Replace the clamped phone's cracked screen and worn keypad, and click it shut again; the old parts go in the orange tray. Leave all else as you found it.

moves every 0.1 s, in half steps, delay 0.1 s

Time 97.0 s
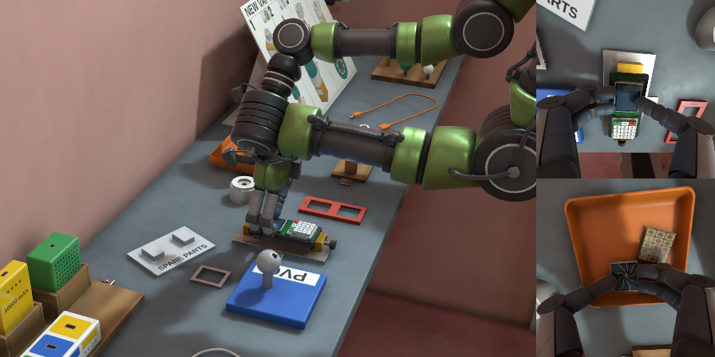C529 R500676583484599506534500594024t500480629i512521631m488521631e598603577 L506670515497600506535495594023t500521630i512481631m488481631e584611469

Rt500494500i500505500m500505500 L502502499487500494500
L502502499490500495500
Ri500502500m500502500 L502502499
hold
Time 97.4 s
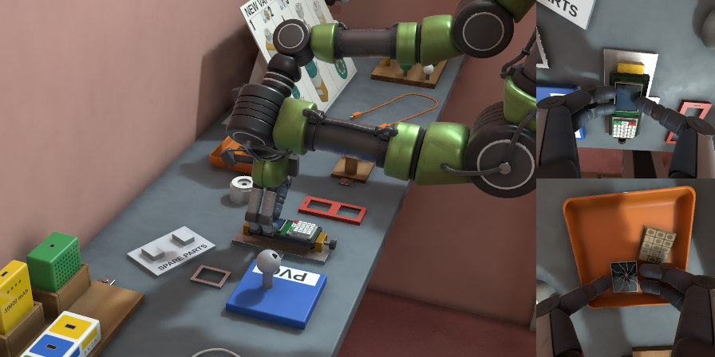C529 R500676583484598506534500594034t500474629i512526631m488526631e598603577 L506670515500600500535500594023t500521630i512480631m488481631e582610470

hold
R502478499 L502502499500500500500t500493497i500506498m500506498
R505458496 Lt500498499i500502499m500502499
R515440483500500504500 Lt500501500i500499500m500499500
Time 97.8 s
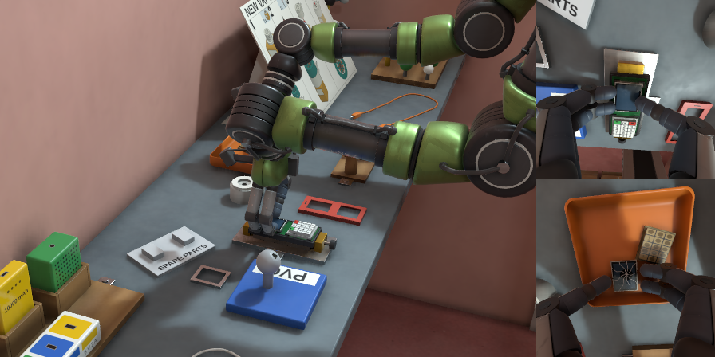C529 R500675583484598506534500594035t500474629i512526631m488526631e598603577 L506670515500600499534501594023t500521629i512480631m488480631e581610471

R529434465499500509500t500496500i500504500m500504500 L501498497t500503500i500498500m500498500
R552440435498498516500t500493501i500507500m500507500 L497486493t500504500i500496500m500496500
R572448410495498521500 L488470481t500505501i500495500m500495500
R587464391493498520500 L470462460
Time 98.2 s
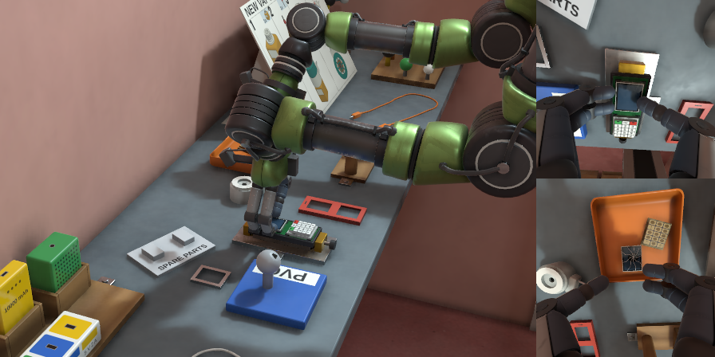C529 R504665577478598505534503594044t500469630i512530631m488530631e605606575 L505670515501600499535501594028t500523629i512478631m488478631e581610471

R594478382490498513500t500498500 L449464436t500503500i500496500m500496500
R594492378490500497500 L431478415t500504500i500496500m500496500
R590506379493500481500 L419492403501500502500
R585522383496500467500 L419512401
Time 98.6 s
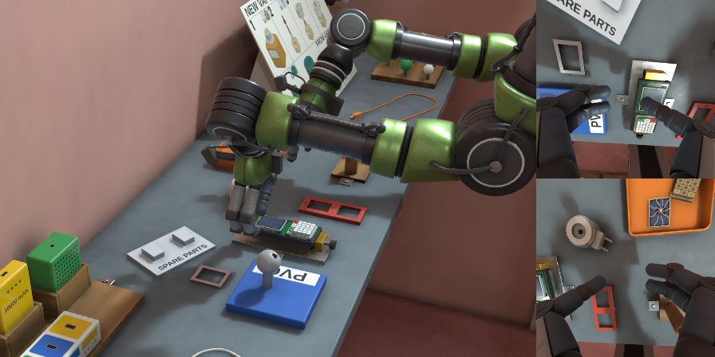C529 R518662559473596501533508594049t500466630i512533631m488533631e624611569 L498665505500600500534500594038t500528630i512473631m488473631e577609470

R578536390497500458500 L423528408
R564544411499500460500 L439536425
R549544434500500468500 L457536444500500500500
R530532462501500480500 L476524466
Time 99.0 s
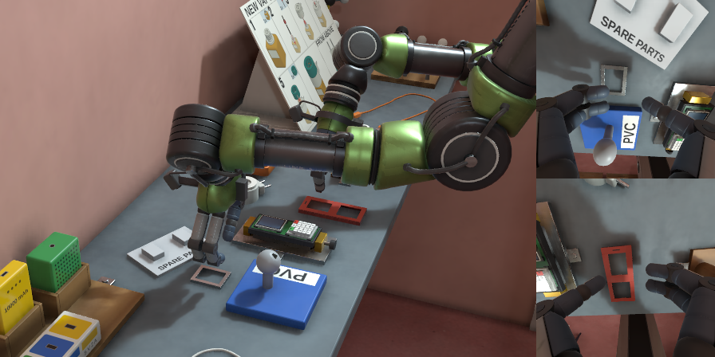C529 R530667542493600500534502594049t500466630i512533631m488533631e627612567 L485669491500600500535500594040t500529630i512472631m488472631e566606467

hold
hold
hold
hold
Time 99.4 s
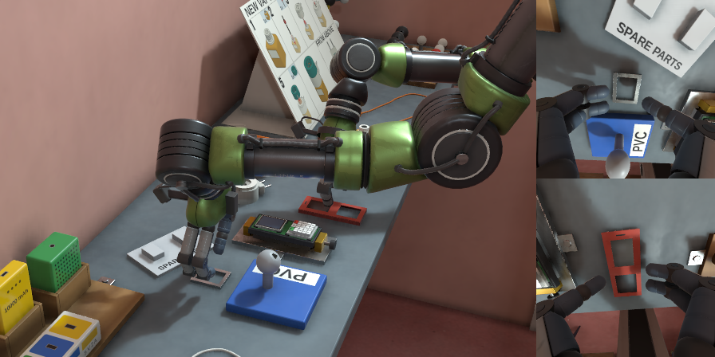C529 R533671539500600500535500594049t500466630i512533631m488533631e625612566 L483671488500600500534500594040t500529630i512472631m488472631e563604466

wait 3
R501500502
L501498504
hold
hold
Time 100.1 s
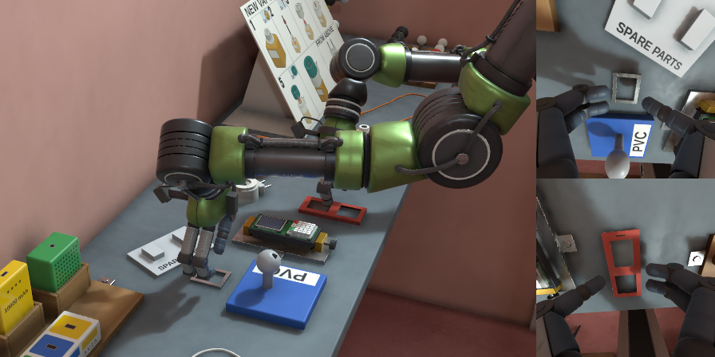C529 R533671539500600500534500594049t500466630i512533631m488533631e625612566 L483671488500600500535500594040t500529630i512472631m488472631e563605466

hold
hold
R504514499499498498500 L502516499
R503530497 L501530497
R503538497 L501538497
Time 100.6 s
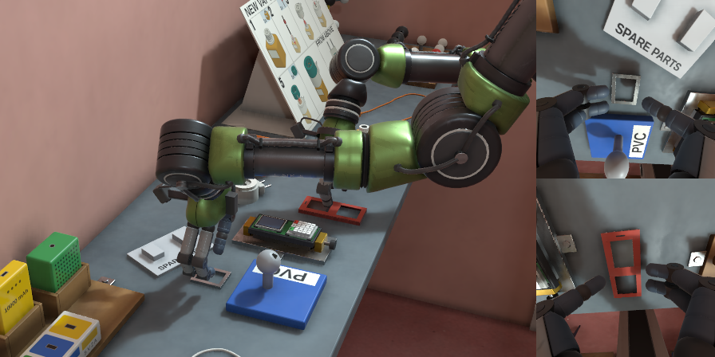C529 R533672539500600500534500594049t500466630i512533631m488533631e625612566 L483673488500600500535500594040t500529630i512472631m488472631e563604466

R504534499 L502534499
hold
R503510501
hold
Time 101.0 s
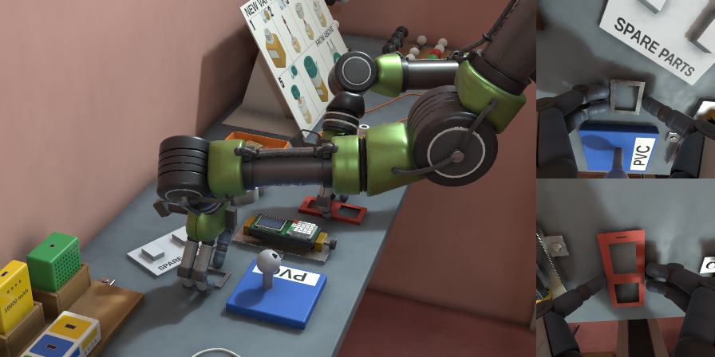C529 R533677539501600500534500594049t500466630i512533631m488533631e624611566 L483678488500600500535500594040t500529630i512472631m488472631e561604466

Rt500504499i500496499m500496499 Lt500496500i500505500m500505500
Rt500512499i500488499m500488499 Lt500488500i500513500m500513500
Ri500488500m500488500 Lt500488500
Rt500506500i500498500 L502500499t500500499i500501499m500501499
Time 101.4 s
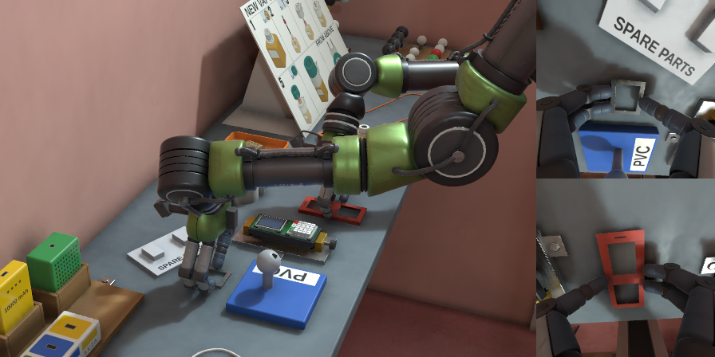C529 R533677539500600500534500594038t500472630i512527631m488527631e624611566 L483677488500600500535500594029t500524630i512477632m488477632e561604466

Rt500502498i500499498m500499498 Lt500498497i500501497m500501497
Rt500504496i500498497m500498497 Lt500496496i500502496m500502496
Lt500494497i500505498m500505498
R504496499t500508497i500494499m500494498 L503496501t500493498
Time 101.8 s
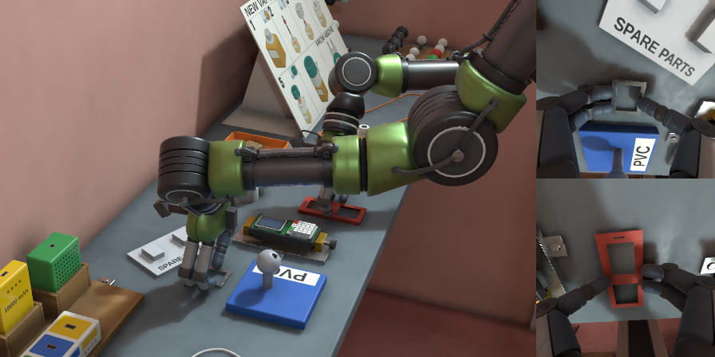C529 R533677539500600500534500594038t500472629i512527630m488527631e624611566 L483678488500600500535500594030t500524629i512477630m488477630e561604466

R504490499 L503490501
R502484499 L503484501t500492497i500506498m500506498
R503478501t500509497i500493498m500493498 L502478499m500507498
R503474501 L502472499
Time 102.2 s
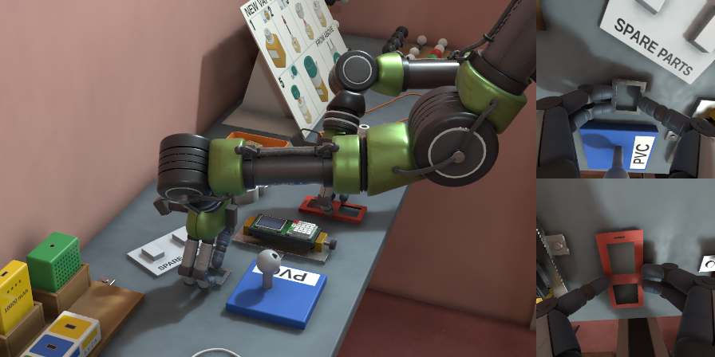C529 R533676539501600500534500594038t500472629i512527631m488527631e624612566 L483677488500600500535500594029t500524629i512477631m488477631e562604466

R503472501 L502470499
R503478501
L504486500
hold
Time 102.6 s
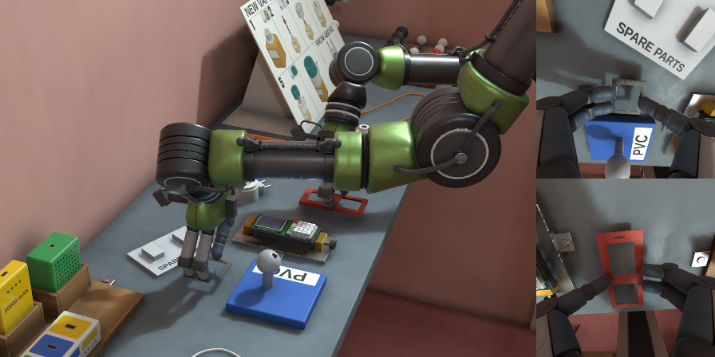C529 R533672539500600500534500594038t500473629i512527631m488527631e625612566 L483673488500600500535500594029t500524629i512477631m488477631e562604466

hold
hold
R512482508498500511500 L513480516
R523468515496498523500 L528464534497500499500
R540456525496498534500 L552450563496500500500
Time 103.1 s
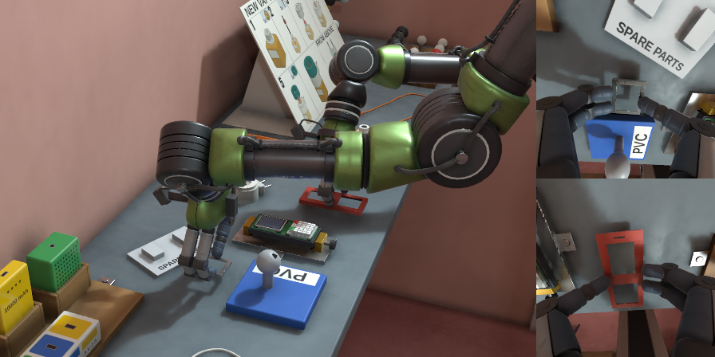C529 R533671539500600500534500594038t500472629i512527631m488527631e625612566 L483672488500600500534500594029t500524629i512477631m488477631e563604466

R549452532496496540500 L573450588493500498500
R557454536495496543500i500492498m500492497 L588462605493500498500
R558456538495496543500 L591478613492500497500
R552462535496498540500 L583494603
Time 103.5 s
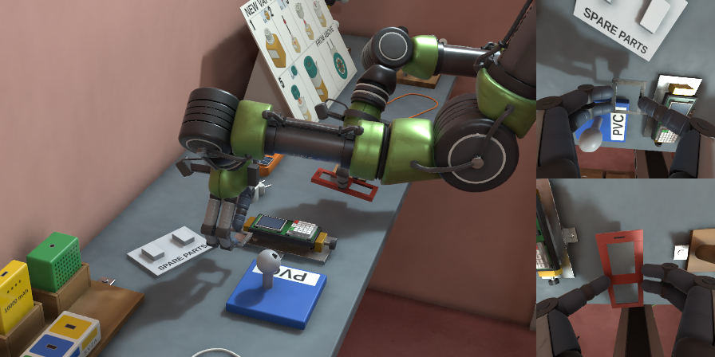C529 R539664543480598497531509595038t500472629i512527631m488527631e642612568 L492665500501600497535503594029t500524629i512477631m488477631e571608469

R544468530496498534500 L568506585497500497500
R529478519498500522500 L548518557
L527526530
R505494502500500504500 L513524512
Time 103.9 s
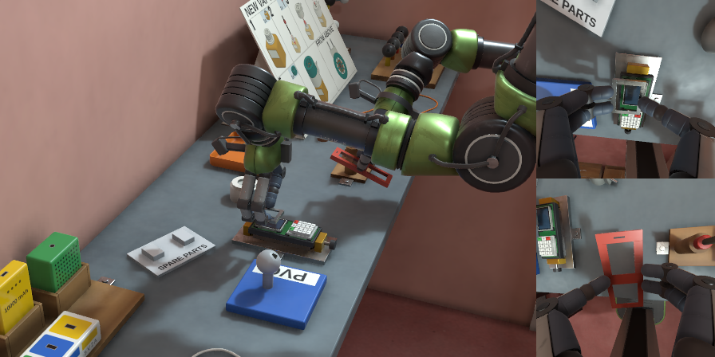C529 R546659548462592494527517595038t500472629i512527631m488527631e658610568 L504665514502600494535505594029t500524629i512477631m488477631e578609472

hold
hold
hold
hold
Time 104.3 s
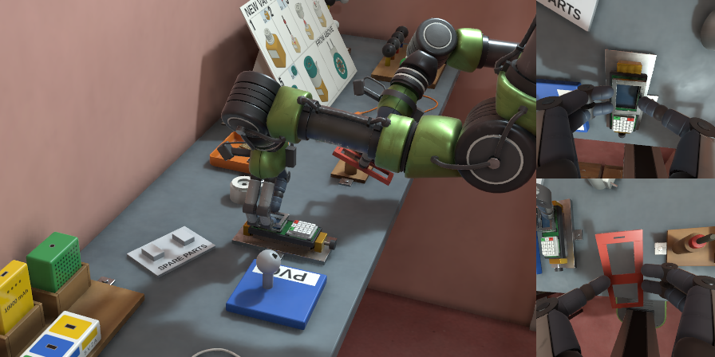C529 R546658549460591494527518595038t500472629i512527631m488527631e660610568 L505668516503600494535505594029t500524629i512477631m488477631e579610472

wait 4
L501498497
hold
hold
L502502499499500498500
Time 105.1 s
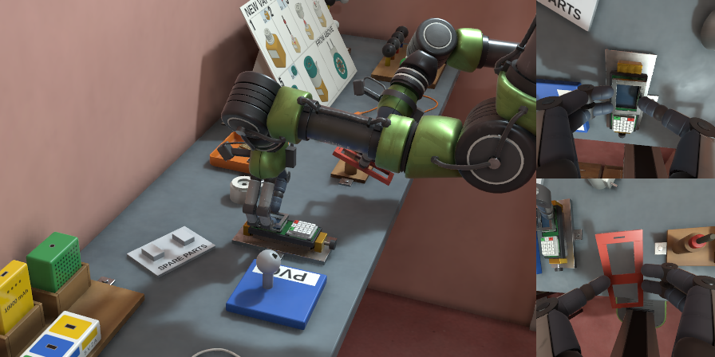C529 R546658549460591494527518595038t500472629i512527631m488527631e660610568 L505668516502600494535505594029t500524629i512477631m488477631e579610472

L502504499
L500506500
L502506499499500498500
L503506497
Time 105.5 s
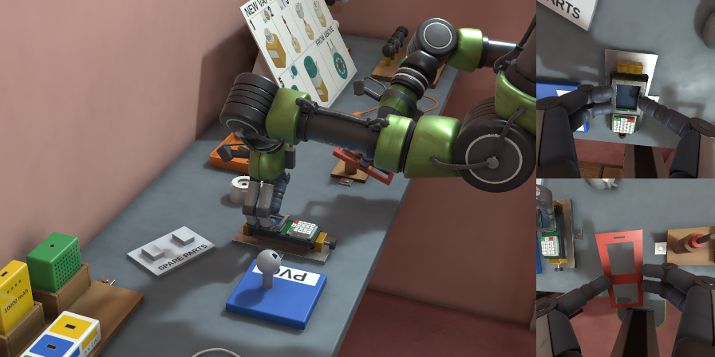C529 R546658549460591494527518595038t500472629i512527631m488527631e660610568 L505669516503600494535505594029t500524629i512477631m488477631e578609472

hold
L504500494
hold
L504500494505500502500
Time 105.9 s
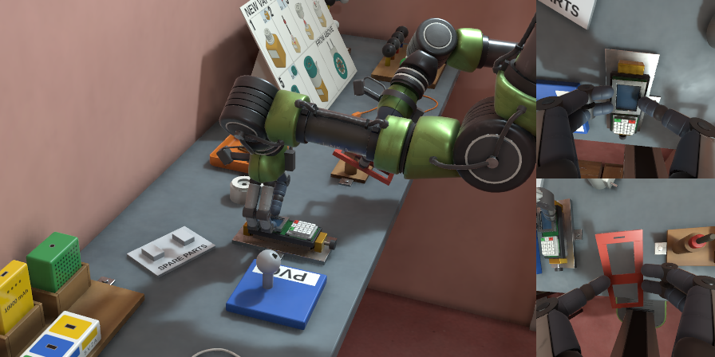C529 R546658549460591494527518595038t500472629i512527631m488527631e660610568 L505669515504600494535504594029t500524629i512478631m488478631e578609472

L502502495508500505500
L503504497511500506500
L502504499511500506500
hold
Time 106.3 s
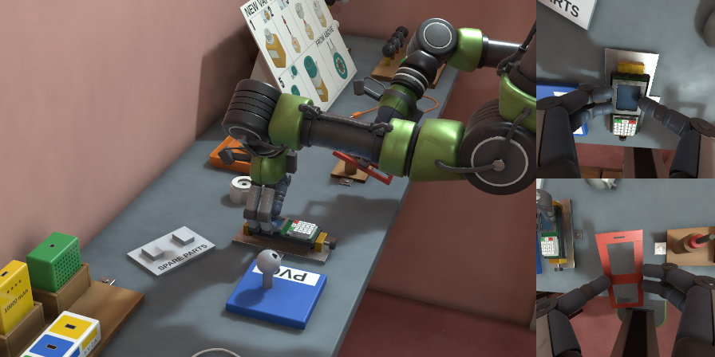C529 R546658549460591494527518595038t500472629i512527631m488527631e660610568 L505670515502600498535501594029t500524629i512478631m488478631e580610471

hold
hold
hold
Lt500495498i500503499m500504498
Lt500501500i500501500m500501500
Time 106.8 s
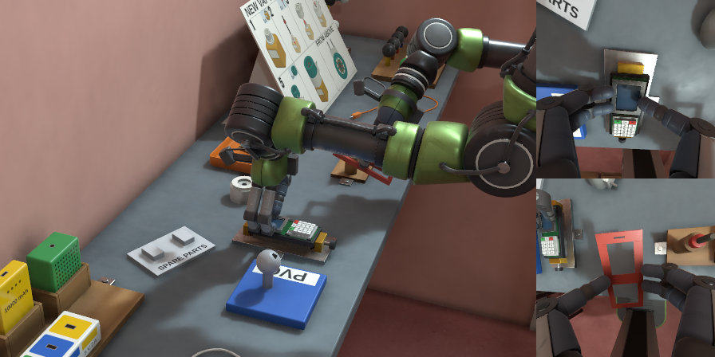C529 R546658549460591494527518595038t500472629i512527631m488527631e660610568 L505670515501600501535499594029t500524629i512478631m488477631e581610471

Lt500502500i500498500m500499500
Lt500503500i500497500m500497500
Lt500505501i500495500m500495500
Lt500506501i500494500m500493500
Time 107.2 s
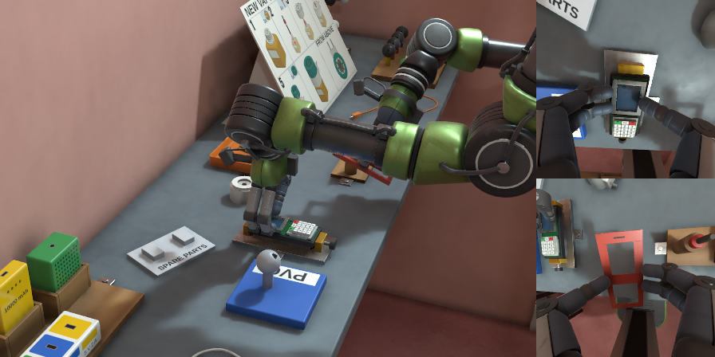C529 R546658549460591494527518595038t500472629i512527631m488527631e660610568 L505670515501600501535499594032t500525629i512476631m488477631e581610471

Lt500506501m500496500
Lt500505500i500498499
Lt500501500
Lt500499500
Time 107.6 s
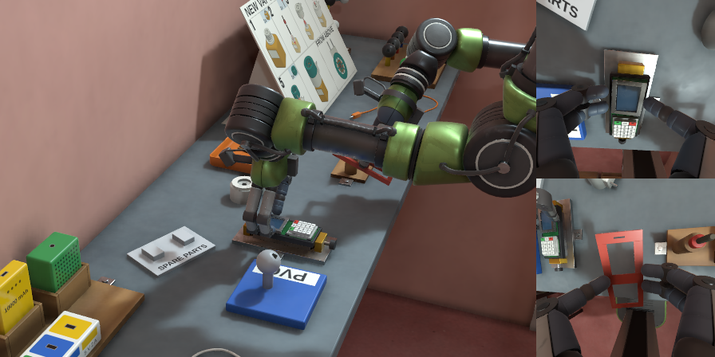C529 R546658549460591494527518595038t500472629i512527631m488527631e660610568 L505670515500600500535499594043t500532630i512471631m488471631e581610471

Lt500498500
Lm500500499
L502490499
L502478499
L503468501t500498500i500501500m500501500
L503462503t500496498i500503499m500503499
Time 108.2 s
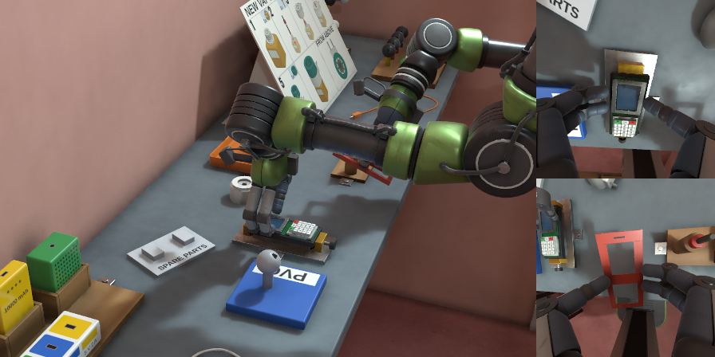C529 R546658549460591494527518595038t500472629i512527631m488527631e660610568 L505669515500600500535499594042t500530629i512471630m488471630e581610471

L505468502498500501500t500498499i500501500m500501500
Lt500501500
Lt500501501
Lt500501501
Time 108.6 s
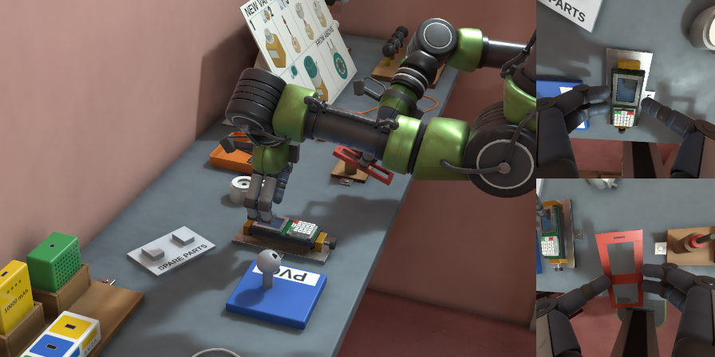C529 R546658549460591494527518595038t500472629i512527631m488527631e660610568 L506664515500600500534500594038t500528628i512473630m488473630e581610471

hold
hold
L500514500
L501530502
L502538499
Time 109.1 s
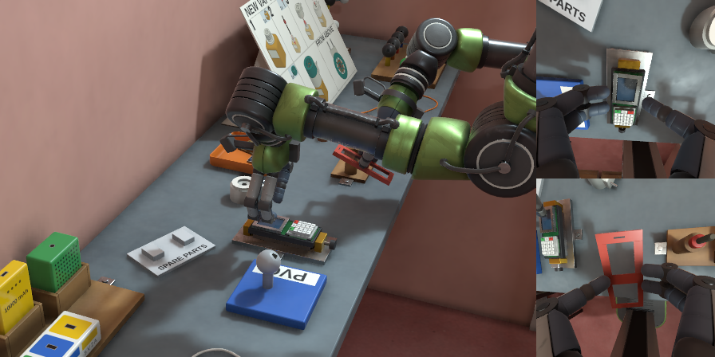C529 R546658549460591494527518595038t500472629i512527631m488527631e660610568 L506665515500600500534500594039t500529629i512473630m488473630e581610471

L502532499
L502520499
hold
hold
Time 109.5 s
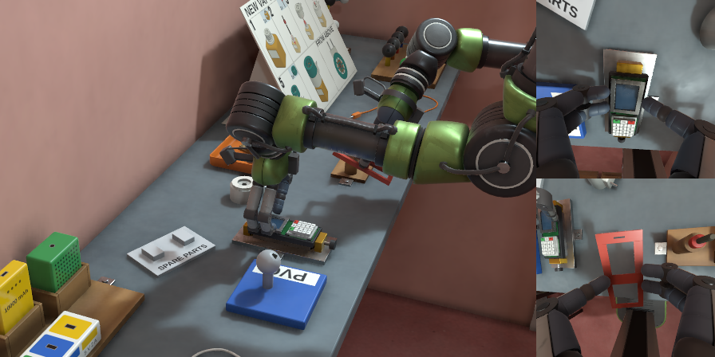C529 R546658549460591494527518595038t500472629i512527631m488527631e660610568 L506670515500600500535500594039t500529629i512473630m488473630e581610471

Lt500496500i500504500m500504500
Lt500488500i500512500m500512500
Lt500488500
Rt500509498i500492497m500492496 Lt500500499i500500499m500500499
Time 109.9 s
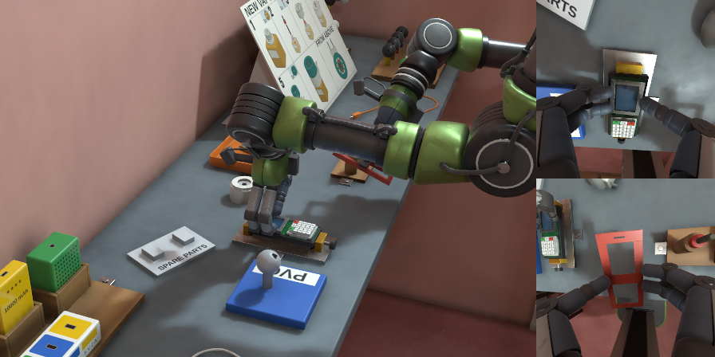C529 R546658549460591494527518595038t500472629i512527631m488527631e660610568 L506670515500600500535500594029t500523630i512477631m488477631e581610471

Lt500499498i500501498m500501498
Lt500497496i500502497m500502497
Lt500495498i500505499m500504499
L502496499t500494498i500505498m500505498
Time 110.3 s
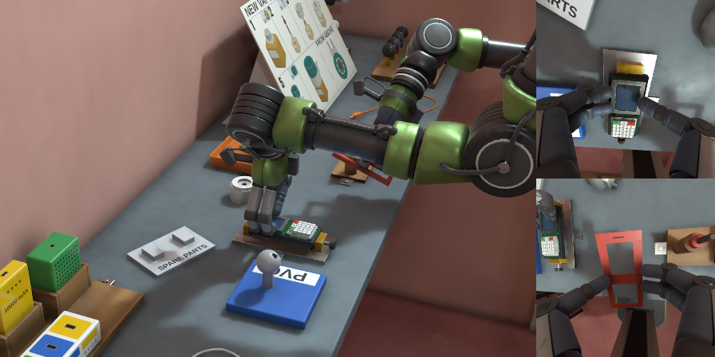C529 R546658549460592494527518595038t500472631i512526630m488526630e660610568 L506670515500600500534500594030t500523629i512477630m488477630e581610471

L502490499i500506498
L502484499t500493498m500506498
L503478501t500493497
L503474501
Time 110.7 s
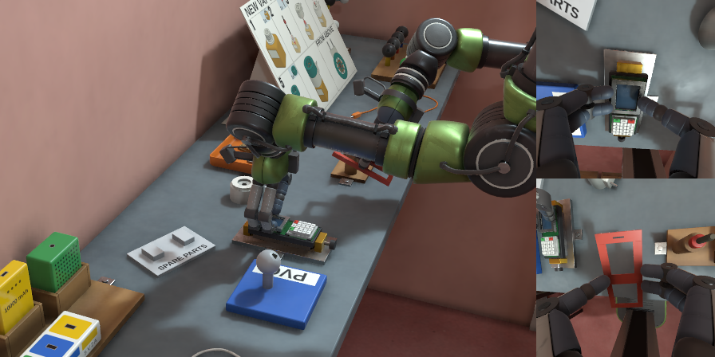C529 R546658549460591494527518595038t500472631i512526630m488526630e660610568 L506669515500600500534500594029t500523629i512477631m488477631e581610471

L502472499
L502478499
hold
L502494499
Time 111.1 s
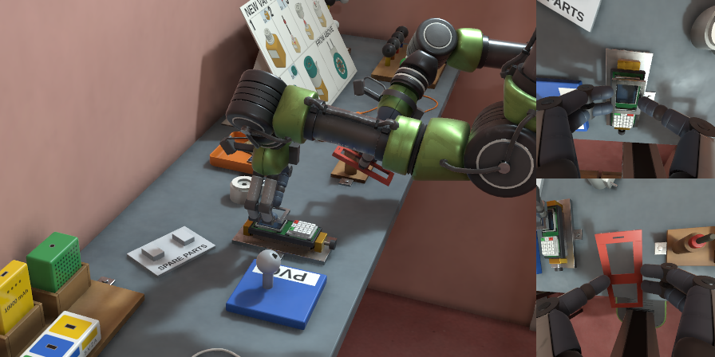C529 R546658549460591494527518595038t500472631i512526630m488526630e660610568 L506665516500600500534500594029t500523629i512477631m488477631e581610471

hold
hold
L500504500499500498500
L500510500497500497500
Rt500510496i500494498m500493498 L499516503494500496500
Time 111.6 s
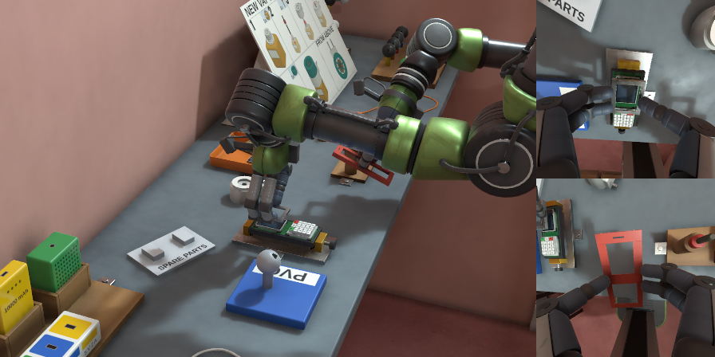C529 R546658549460591494527518595038t500472631i512526630m488526630e660610568 L506665516501600499534500594029t500523629i512477631m488477631e581610471

L499518503494500496500
hold
L500506500
hold
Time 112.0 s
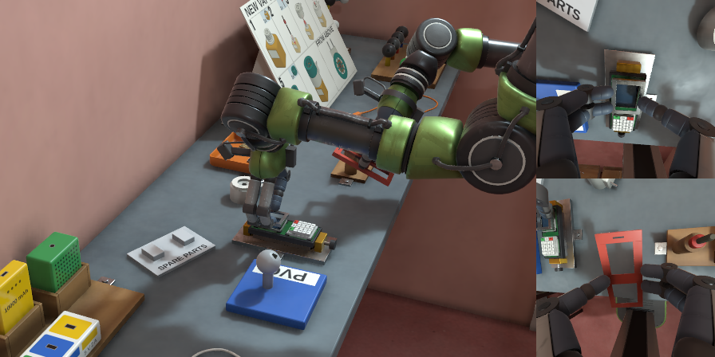C529 R546658549460591494527518595038t500472631i512526630m488526631e660610568 L505668516503600497535502594029t500523629i512477631m488477631e579610472

hold
L502502499497500499500
L502506499
L502508499
L504508499
